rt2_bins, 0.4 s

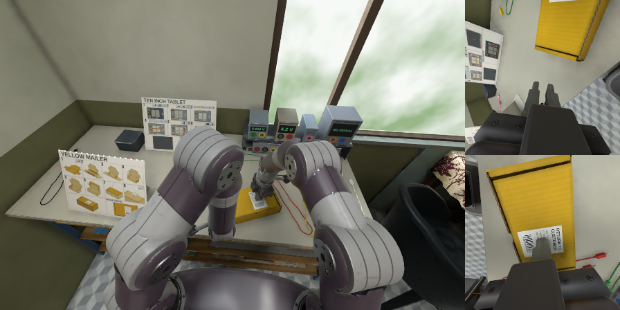R 465 -63 75, 1 7 -100, 93 36 4, 0. L 363 106 127, 61 22 -76, -71 -28 -65, 16. Base. Camera 20 8 791, 69 7 -72, 10 -100 0

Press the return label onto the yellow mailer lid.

0 119 124 138 128 128 128 255 129 128 128 128 128 128 211 128 128 128
